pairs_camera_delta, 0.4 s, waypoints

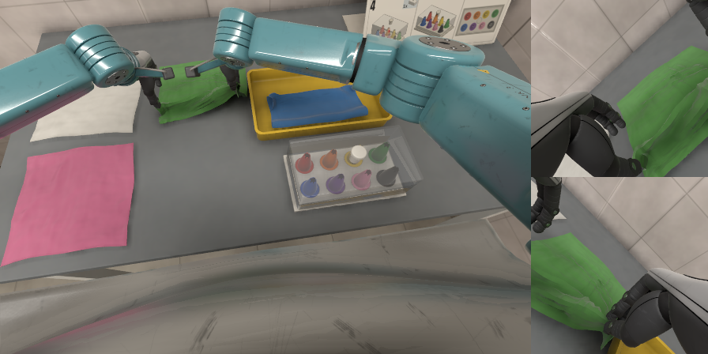R -80 -234 623, 0 39 92, -19 -90 38, 0, tips 16 34 124, 21 46 124, 5 44 124. L -262 -202 612, -1 39 92, 24 89 -38, 50, tips 14 -14 124, 22 -79 126, 3 -78 125. Base. Head -9 66. Camera 546, 0 -41 -91

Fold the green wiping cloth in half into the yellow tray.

R: position x=+0 y=+1 z=+1 rotation rx=-0.7 ry=+0.2 rz=+0.0 thumb thumb_x=+2 thumb_y=+31 thumb_z=-14 index index_x=-4 index_y=-20 index_z=-10 middle middle_x=+1 middle_y=-7 middle_z=-5 | L: position x=+6 y=+3 z=+9 grip=-1 thumb thumb_x=+0 thumb_y=-1 thumb_z=+0 index index_x=+0 index_y=+0 index_z=-1 middle middle_x=+0 middle_y=-1 middle_z=+0 | base forward=+0 left=+0 turn_left=+0.0 | head pan=-0.1 tilt=+0.0
